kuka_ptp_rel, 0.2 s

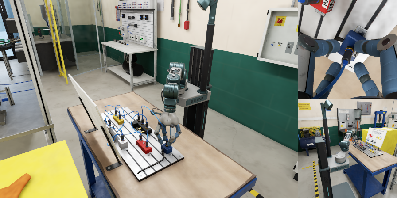R joints -48 0 55 46 1 65 -119, 573 554 82, 17 18 -97, -96 26 -12, 40, tips 0 -30 158, 29 0 157, 0 29 157, -29 0 157. Torso joints 574. Base. Camera 1053 1200 706, -45 -78 -43, -87 50 -1

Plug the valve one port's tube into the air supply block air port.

PTP_REL {A1 -1.39, A2 -0.72, A3 -10.47, A4 19.12, A5 4.84, A6 -14.53, A7 -1.88}
GRIP(40.2)
